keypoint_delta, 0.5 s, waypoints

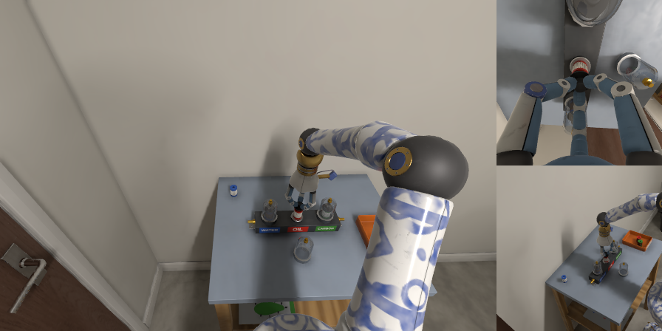R 173 625 528, 0 100 0, -37 -1 -93, 10, tips 0 -12 145, 13 7 146, -10 6 145. Base. Camera 749, 0 66 76, 100 0 0

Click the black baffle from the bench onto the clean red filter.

R500512500507500519492500481t500527481i465477466m536482467 B500500500
